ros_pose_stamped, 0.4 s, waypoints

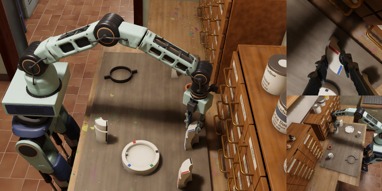R 660 -135 131, -1 0 -100, 81 -58 -1, 33. Base. Camera 505 -1073 1204, -4 72 -70, 100 5 0
pose: {position: {x: 0.6597, y: -0.1354, z: 0.1307}, orientation: {x: -0.889, y: -0.457, z: 0.002, w: 0.002}}
gripper: {position: 0.0335}
base: {forward: 0.0000, left: 0.0000, turn_left: 0.000}

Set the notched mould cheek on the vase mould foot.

pose: {position: {x: 0.6359, y: -0.1443, z: 0.1620}, orientation: {x: -0.893, y: -0.450, z: 0.002, w: 0.002}}
gripper: {position: 0.0002}
base: {forward: 0.0000, left: 0.0002, turn_left: 0.000}
